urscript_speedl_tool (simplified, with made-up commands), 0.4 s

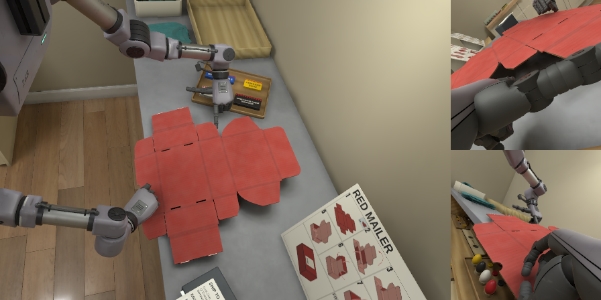R -137 990 511, 6 86 51, 52 -46 71, 0, tips 16 36 108, 22 58 110, 5 43 74, -11 40 66, -27 38 59. L 90 973 896, 7 100 0, -13 1 99, 77, tips 122 -1 32, 31 -145 95, 5 -40 64, -11 -38 59, -28 -45 109. Base. Camera 986, 10 80 59, 99 -12 0

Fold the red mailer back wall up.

right: speedl(in_tool([0.002, 0.003, -0.004, 0.00, 0.00, 0.00]), a=5)
right: rq_move(247)
right: set_thumb([-0.001, -0.003, 0.001])
right: set_index([0.000, 0.000, 0.000])
right: set_middle([0.000, 0.000, 0.000])
right: set_ring([0.000, 0.000, 0.000])
right: set_little([0.000, 0.000, 0.000])
left: speedl(in_tool([0.004, -0.141, 0.016, 0.00, 0.00, 0.00]), a=5)
left: rq_move(53)
left: set_thumb([0.000, 0.000, 0.000])
left: set_index([0.000, 0.000, 0.000])
left: set_middle([0.000, 0.000, 0.000])
left: set_ring([0.000, 0.000, 0.000])
left: set_little([0.000, 0.000, 0.000])
set_base([0.000, 0.000, 0.000])
